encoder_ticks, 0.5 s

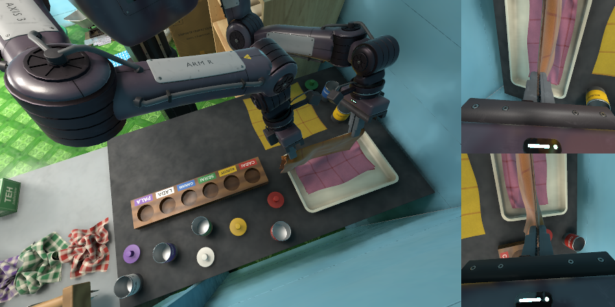R joints 85 6 -108 84 -61 -27 98, 531 50 165, 43 6 -90, 84 -39 37, 3. L joints 21 -6 16 86 -33 -87 -97, 611 225 165, 35 -14 -93, -84 40 -37, 3. Torso joints 815. Base. Camera 621 -205 693, -36 23 -91, 68 73 -8
3014,2118,819,3004,1353,1738,3158,3,2289,1983,2231,3027,1673,1064,945,3,815,0,0,2048

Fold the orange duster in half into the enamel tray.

3005,2052,809,2832,1406,1766,3048,0,2413,2025,2263,2838,1682,1149,916,0,815,0,0,2048
